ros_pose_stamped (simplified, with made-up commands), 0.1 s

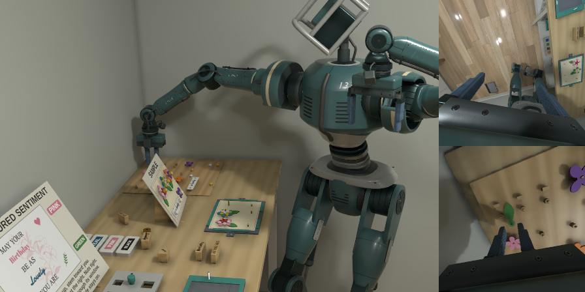R 182 -770 42, 0 -2 -100, -43 90 -2, 25. L 319 239 408, 0 0 -100, 0 -100 0, 110. Base. Camera 1506 762 790, -71 -62 -33, -65 76 -4
right_pose: {position: {x: 0.1818, y: -0.7703, z: 0.0424}, orientation: {x: 0.219, y: -0.976, z: 0.009, w: 0.004}}
right_gripper: {position: 0.0250}
left_pose: {position: {x: 0.3185, y: 0.2394, z: 0.4079}, orientation: {x: 1.000, y: 0.001, z: 0.000, w: 0.000}}
left_gripper: {position: 0.1100}
base: {forward: 0.0000, left: 0.0000, turn_left: 0.000}

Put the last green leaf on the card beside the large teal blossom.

right_pose: {position: {x: 0.1817, y: -0.7705, z: 0.0340}, orientation: {x: 0.200, y: -0.980, z: 0.010, w: 0.004}}
left_pose: {position: {x: 0.3187, y: 0.2391, z: 0.4080}, orientation: {x: 1.000, y: 0.001, z: 0.000, w: 0.000}}
base: {forward: 0.0001, left: 0.0002, turn_left: 0.000}
